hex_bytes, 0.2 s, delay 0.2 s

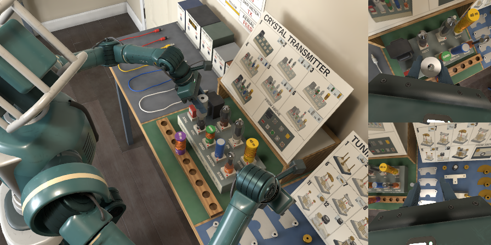R 234 808 452, 44 83 33, 60 0 -80, 48. L 66 893 835, 50 86 -9, -18 0 -98, 36. Base. Camera 1080, 0 76 65, 100 0 0

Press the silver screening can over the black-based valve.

8008008008008008009017877FD8D5800800800FE7800800800
